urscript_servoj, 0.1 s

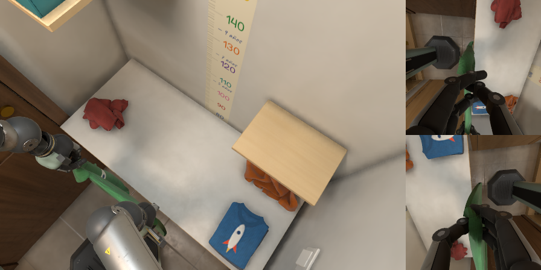R joints 118 33 -112 127 -71 12 2, 428 -133 346, 6 1 -100, -100 0 -6, 0, tips 0 -5 143, 23 1 143, 0 12 149, -23 0 144. L joints 133 33 -113 127 -70 26 1, 427 135 430, 6 0 -100, 100 -1 6, 0, tips 0 -8 140, 23 14 139, 0 -19 152, -23 13 139. Torso joints 865. Base. Camera 494 -283 1176, 28 21 -94, 61 -79 1
servoj([2.0644, 0.5819, -1.9622, 2.2189, -1.2330, 0.2033, 0.0265]) # right
rq_move(255) # right
set_thumb([0.000, -0.005, 0.143]) # right
set_index([0.023, 0.001, 0.143]) # right
set_middle([0.000, 0.012, 0.149]) # right
set_ring([-0.023, 0.000, 0.144]) # right
servoj([2.3190, 0.5798, -1.9746, 2.2111, -1.2241, 0.4468, 0.0126]) # left
rq_move(255) # left
set_thumb([0.000, -0.008, 0.140]) # left
set_index([0.023, 0.014, 0.139]) # left
set_middle([0.000, -0.019, 0.152]) # left
set_ring([-0.023, 0.013, 0.139]) # left
set_torso([0.865])
set_base([0.000, 0.000, 0.0000])

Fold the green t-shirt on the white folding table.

servoj([2.0336, 0.5835, -1.9700, 2.2429, -1.2226, 0.1727, 0.0465]) # right
set_thumb([0.000, 0.003, 0.139]) # right
set_index([0.023, 0.002, 0.143]) # right
set_middle([0.000, -0.002, 0.143]) # right
servoj([2.2899, 0.5793, -1.9750, 2.2386, -1.2148, 0.4331, 0.0399]) # left
set_thumb([0.000, -0.025, 0.127]) # left
set_middle([0.000, 0.017, 0.136]) # left
set_ring([-0.023, 0.012, 0.139]) # left
set_base([0.000, 0.000, -0.0003])
